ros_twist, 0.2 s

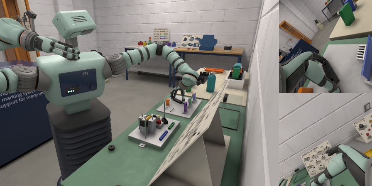R 400 -75 399, 3 95 -30, 98 -8 -16, 81, tips 13 -10 103, 18 89 104, 3 90 105. L 299 556 21, 0 0 -100, 100 -5 0, 81, tips 13 8 104, 18 -86 105, 4 -87 105. Base. Camera 1022 -229 469, -78 52 -36, 56 83 -2

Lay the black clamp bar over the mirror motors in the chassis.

right_twist: {linear: {x: 0.000, y: 0.000, z: 0.000}, angular: {x: 0.00, y: 0.00, z: 0.00}}
right_gripper: {position: 0.081}
right_thumb: {thumb_x: 0.000, thumb_y: 0.000, thumb_z: 0.000}
right_index: {index_x: 0.000, index_y: 0.000, index_z: 0.000}
right_middle: {middle_x: 0.000, middle_y: 0.000, middle_z: 0.000}
left_twist: {linear: {x: 0.000, y: 0.000, z: 0.000}, angular: {x: 0.00, y: 0.00, z: 0.00}}
left_gripper: {position: 0.074}
left_thumb: {thumb_x: 0.001, thumb_y: -0.017, thumb_z: 0.001}
left_index: {index_x: 0.000, index_y: 0.017, index_z: 0.001}
left_middle: {middle_x: 0.000, middle_y: 0.015, middle_z: 0.003}
cmd_vel: {linear: {x: 0.000, y: 0.000}, angular: {z: 0.00}}
